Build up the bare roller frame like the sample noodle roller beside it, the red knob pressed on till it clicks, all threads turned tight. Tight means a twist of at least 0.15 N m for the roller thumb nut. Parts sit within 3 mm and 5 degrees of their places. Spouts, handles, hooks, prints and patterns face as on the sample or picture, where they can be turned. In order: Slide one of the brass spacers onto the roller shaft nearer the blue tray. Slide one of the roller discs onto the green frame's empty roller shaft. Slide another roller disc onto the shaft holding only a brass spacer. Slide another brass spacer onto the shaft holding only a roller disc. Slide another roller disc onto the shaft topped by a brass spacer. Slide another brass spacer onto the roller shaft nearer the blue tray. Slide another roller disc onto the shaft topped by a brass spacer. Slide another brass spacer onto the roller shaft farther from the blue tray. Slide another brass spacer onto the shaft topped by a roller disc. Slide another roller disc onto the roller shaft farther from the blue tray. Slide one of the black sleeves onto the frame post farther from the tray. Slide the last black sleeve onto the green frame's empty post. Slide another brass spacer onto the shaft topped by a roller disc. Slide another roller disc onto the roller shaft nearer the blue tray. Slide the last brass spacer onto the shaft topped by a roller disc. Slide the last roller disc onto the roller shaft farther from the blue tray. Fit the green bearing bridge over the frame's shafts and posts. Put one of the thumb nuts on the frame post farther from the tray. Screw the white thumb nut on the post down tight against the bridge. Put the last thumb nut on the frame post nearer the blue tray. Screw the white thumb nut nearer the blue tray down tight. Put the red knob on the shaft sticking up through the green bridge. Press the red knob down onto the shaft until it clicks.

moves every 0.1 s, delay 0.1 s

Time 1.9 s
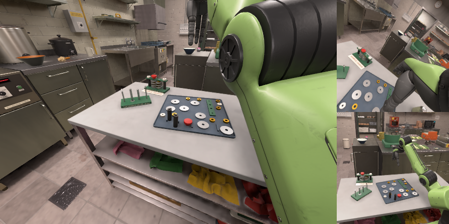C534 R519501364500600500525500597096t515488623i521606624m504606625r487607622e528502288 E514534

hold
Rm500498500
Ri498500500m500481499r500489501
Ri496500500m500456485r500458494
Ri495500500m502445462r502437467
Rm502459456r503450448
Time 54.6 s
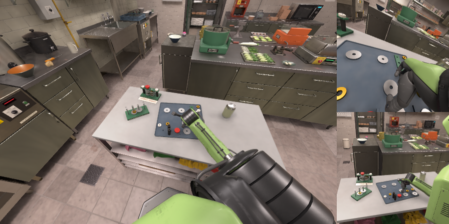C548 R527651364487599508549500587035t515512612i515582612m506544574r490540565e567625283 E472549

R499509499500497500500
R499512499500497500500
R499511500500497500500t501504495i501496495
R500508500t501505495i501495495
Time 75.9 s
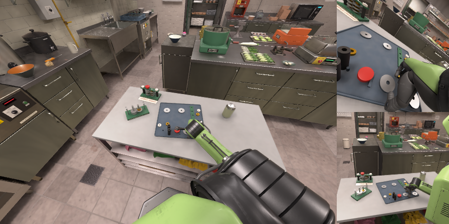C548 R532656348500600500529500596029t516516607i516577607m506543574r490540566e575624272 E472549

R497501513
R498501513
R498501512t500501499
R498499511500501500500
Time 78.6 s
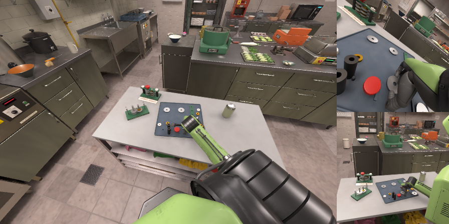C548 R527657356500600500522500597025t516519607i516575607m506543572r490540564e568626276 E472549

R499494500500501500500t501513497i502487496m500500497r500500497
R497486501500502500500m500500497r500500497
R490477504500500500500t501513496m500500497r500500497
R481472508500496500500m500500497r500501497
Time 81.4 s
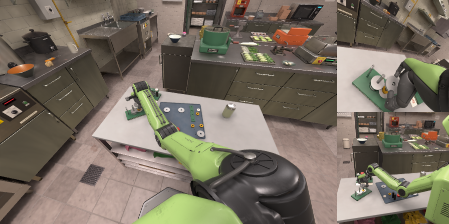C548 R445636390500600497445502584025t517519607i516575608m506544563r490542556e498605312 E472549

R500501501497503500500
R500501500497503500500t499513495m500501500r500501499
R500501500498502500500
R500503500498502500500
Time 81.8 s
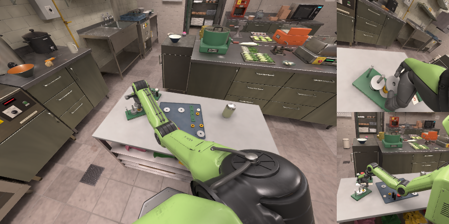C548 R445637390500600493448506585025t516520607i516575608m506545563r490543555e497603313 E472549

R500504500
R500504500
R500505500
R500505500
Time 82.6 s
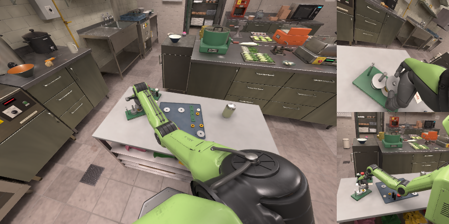C548 R445642390499600492449507586025t516520607i516575608m506545563r490543555e498604313 E472549

Rt500503499i501496499
Rt500499500i500501500
Rt500498500i499502500
Rt498497500i499504500
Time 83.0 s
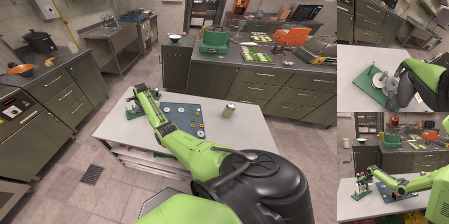C548 R445642390499600492449506586026t516519607i517576608m506545563r490543555e498604313 E472549

Rt499493503i499505503m500499505r500498504
Rt500495503m500499506r500499505
Rm500500506r500499506
Rm500500506r500499506
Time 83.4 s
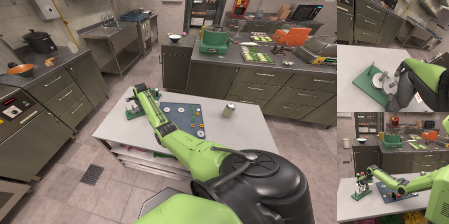C548 R445642390499600492449507586034t515513610i516581611m506544569r490542561e498604313 E472549

Rm500499505r500499505
Rm500499504r500499504
hold
hold
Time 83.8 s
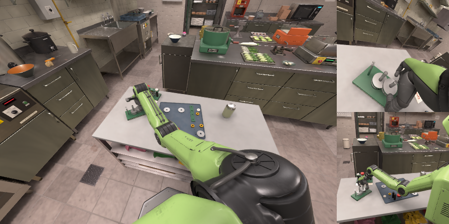C548 R445642390499600492449507586034t515513610i516581611m506543574r490540566e498604313 E472549

R500494499
R501486499
R506475498500501500500
R514470495500504501500t501504497i501496497
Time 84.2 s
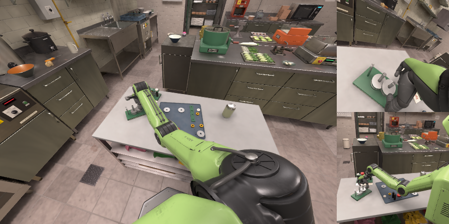C548 R446636390499600492450506586034t515513610i516581611m506543574r490540566e498603313 E472549

R532479489500509502500t501510496i500495497
R550492483500515502500
R560501479500519502500t500503499i500497499
R563506478500521502500t501502500i501495500
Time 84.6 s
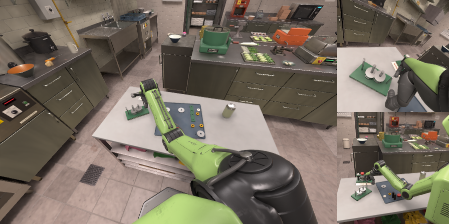C548 R465631383494600494468504595023t516522606i516576608m506543574r490540566e509615307 E472549

R564510478500523502500t500501500
R564511478500524502500t500498500i500499500
R564512478500525502500t500502499i501497499m500500499r500500499
R563513478501526502500t500498500i500499500m500500501r499500500
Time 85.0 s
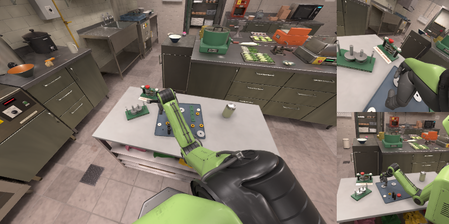C548 R492635373489599497503503600021t517521606i517572608m506543574r490540566e532625298 E472549

R563515478501527502500t500503499i501495499m500500499r500500499
R563516478501528502500t500501500i499500500m500500501r500500501
R560516479501527501500
R556516481501526501500
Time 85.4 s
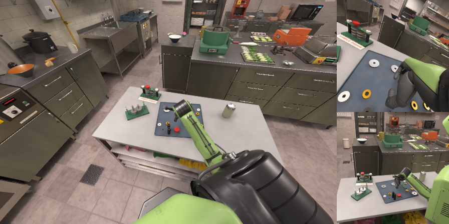C548 R519642364486599505542501591018t517523606i517570607m506543574r490540566e558626288 E472549

R549515483501524501500i500501500
R541513486501520500500
R530512490501515500500
R520512493501509500500
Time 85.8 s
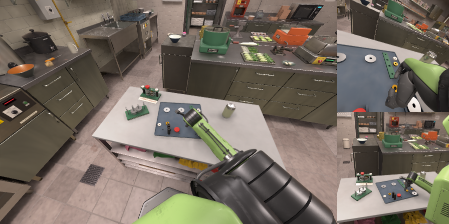C548 R536648358487598511567500574018t517523606i517571607m506543575r490540566e574621281 E472549

R511510496500504500500
R505506499
R502503500
hold
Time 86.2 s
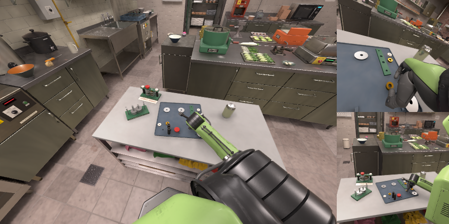C548 R540651357488598512570500571018t517523606i517571607m506543575r490540566e577620279 E472549

hold
hold
R499503502500498500500
R498506503500497500500
R499507502500497500500
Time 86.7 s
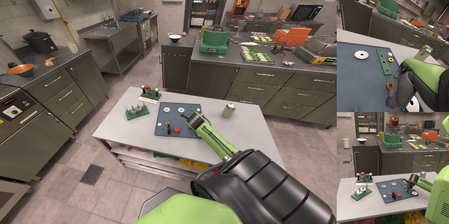C548 R539653358487598512568500573018t517523606i517571607m506543575r490540566e577621279 E472549

R499507501500497500500
R499507501500497500500
R500506500500497500500t500504500i500496500
R500505500t501505500
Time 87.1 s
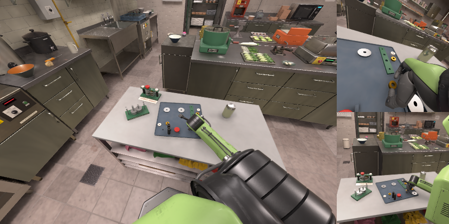C548 R539655358487599511565500576017t517524606i517570607m506543575r490540566e577621278 E472549

R500504500500499500500i501495500
Ri501495500
R500501500t500501500i500495500
Rt500501500i500495500
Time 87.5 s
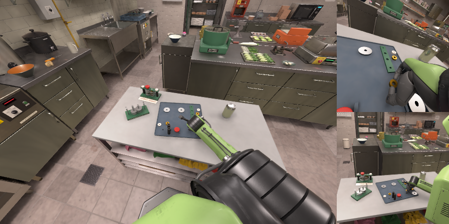C548 R539656358487599511564500577010t518528606i518564608m506543575r490540566e577621277 E472549

Rt500503500i500498500
Rt500501499i500498499m500500499r500500499
Rt500505498i501495497m500500497r500500497
R499499500t501508497i502492496
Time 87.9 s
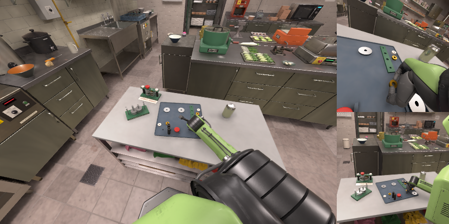C548 R539656358487599511564500577009t517529606i518562608m506543573r490540565e577621277 E472549

R498494500m500500497r500500497
R494488502t501509496i502490495m500500497r500500497
R484483505500496500500t500509496m500500497r500500497
R472481508500490500500m500500497r500500497
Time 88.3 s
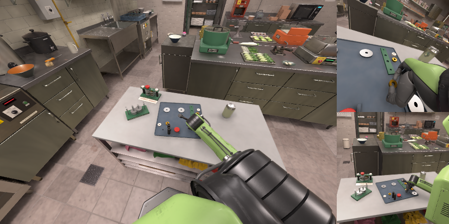C548 R536652359486599511563500578008t519530606i519563608m506543569r490540561e574622280 E472549

R459482511500482500500i501489495m500500497r500501497
R449483514500477500500
R442484516500476500500m500500497r500501497
R439484518500476500500
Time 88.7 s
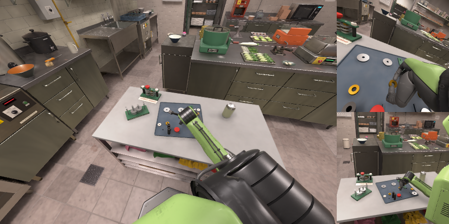C548 R515644365484599506536500593008t518530607i518562608m506543566r490541558e556628286 E472549

R438485518500476500500
R437486517501477500500m500501498r500501499
R437487517501478501500
R438488517500480500500
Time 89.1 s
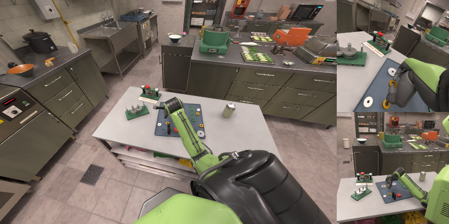C548 R484637374483599499498500600008t518530607i518562608m506544563r490543556e531627294 E472549

R437488517500481500500
R437490517500482501500
R437491517501483501500
R439492516501485500500
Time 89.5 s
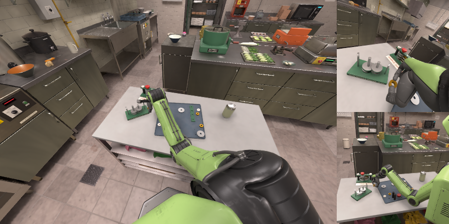C548 R460634380483599495474500597008t518530607i518562608m506544563r490543556e509618302 E472549

R446495514500488500500
R455497512500491500500
R467501509501494501500
R478504506501496501500
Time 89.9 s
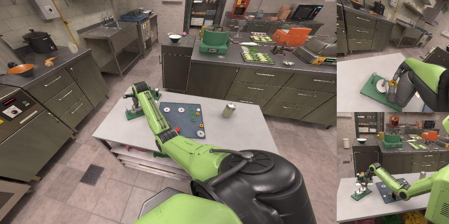C548 R440632386484599493459500591008t518530607i518562608m506544563r490543556e497607309 E472549

R488506503
R495505501
R499504500
hold
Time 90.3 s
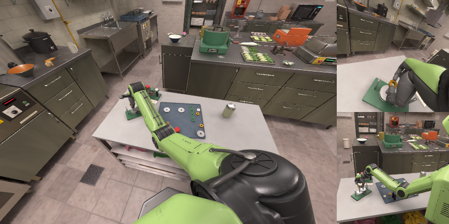C548 R437634386484598493458500591008t518530607i518562608m506544563r490543556e495605309 E472549

hold
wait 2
R501502501
R501505501
R501506500
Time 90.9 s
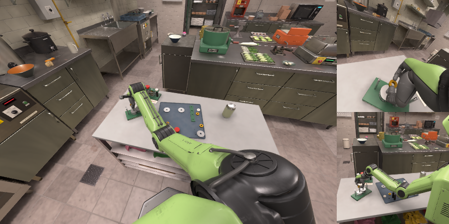C548 R437635387484598493458500591008t518530607i518562608m506544563r490543556e495606309 E472549

R500505500
R500505500
R500505500500501500500
R500506500
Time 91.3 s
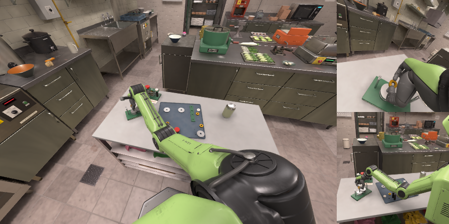C548 R437637387484598493458500591008t518530607i518562608m506544563r490543556e495606309 E472549

R500506500
R500505500500500500500
R500505500
R500504500t499505497i501493497
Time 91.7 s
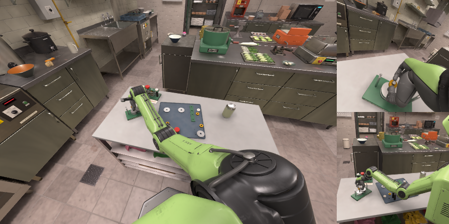C548 R437640387484598493458500591008t518530607i518562608m506544563r490543556e496607308 E472549

R500502500t500501500i500499500
Rt500499500i500501500
Rt500497501i500503500
Rt500496500i500504500
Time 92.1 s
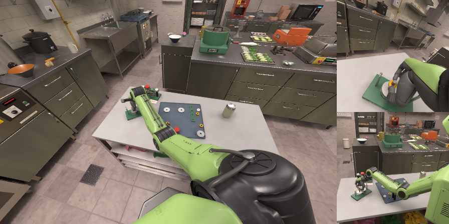C548 R437641387484598493458500591009t518529607i518563608m506544563r490543556e496607308 E472549

Rt499496500i499506500m500499505r500499504
Ri499504499m500500506r500499505
Rt499499499m500500506r500499506
Rm500500506r500499505
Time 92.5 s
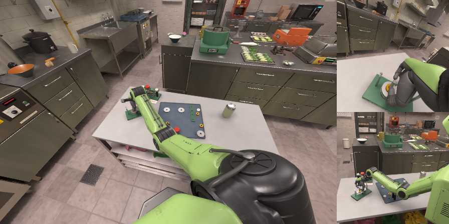C548 R437641387484598493458500591016t517525607i517569608m506544568r490542560e496607308 E472549

Rm500499505r500499505
hold
Rm500500502
hold
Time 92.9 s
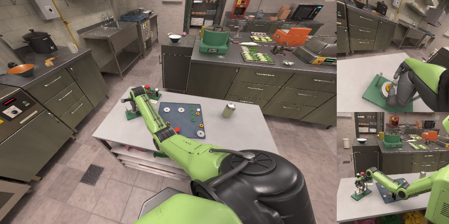C548 R437641387484598493458500591016t517525606i517569607m506543574r490540566e496607308 E472549

R500498500
R501492500
R505485499
R513478499501501499500
R525479499501502497500t500498500i500502500
